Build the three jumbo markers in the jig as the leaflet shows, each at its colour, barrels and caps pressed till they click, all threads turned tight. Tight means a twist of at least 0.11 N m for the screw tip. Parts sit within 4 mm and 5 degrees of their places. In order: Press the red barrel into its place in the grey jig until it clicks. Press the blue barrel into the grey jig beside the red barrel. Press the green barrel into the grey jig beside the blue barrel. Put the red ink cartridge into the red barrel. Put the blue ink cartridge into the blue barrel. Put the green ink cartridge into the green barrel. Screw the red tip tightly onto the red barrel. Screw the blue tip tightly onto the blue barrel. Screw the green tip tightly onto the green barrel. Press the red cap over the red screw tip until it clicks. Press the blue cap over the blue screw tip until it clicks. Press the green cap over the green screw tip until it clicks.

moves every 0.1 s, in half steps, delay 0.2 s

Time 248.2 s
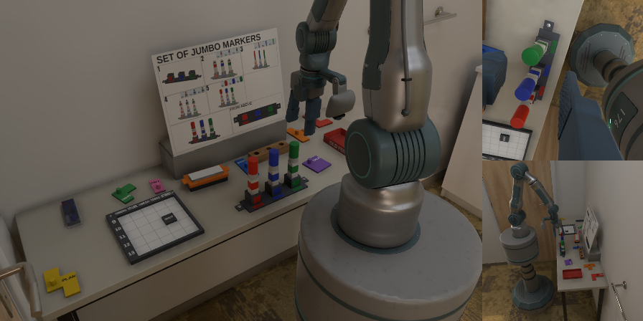C535 R544641489500600500555500416060e560502433

done
